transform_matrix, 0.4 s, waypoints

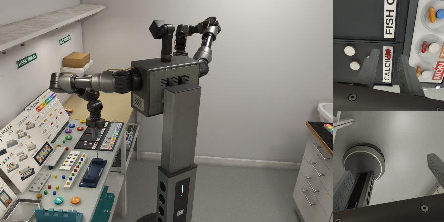R 484 -445 1288, 0 0 -100, 0 -100 0, 110. L 377 295 954, 0 0 -100, -76 -65 0, 29. Base. Camera -1284 973 1932, 73 -55 -41, -58 -81 5
right matrix: 1.000 -0.001 0.000 0.484 -0.001 -1.000 0.000 -0.445 0.000 0.000 -1.000 1.288; gripper: 0.110
left matrix: 0.653 -0.757 0.002 0.377 -0.757 -0.653 0.000 0.295 0.001 -0.002 -1.000 0.954; gripper: 0.029
base: 0.000 0.000 0.000

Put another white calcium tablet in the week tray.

right matrix: 1.000 -0.001 0.000 0.484 -0.001 -1.000 0.000 -0.446 0.000 0.000 -1.000 1.287
left matrix: 0.546 -0.838 0.002 0.376 -0.838 -0.546 -0.001 0.335 0.002 -0.001 -1.000 0.950
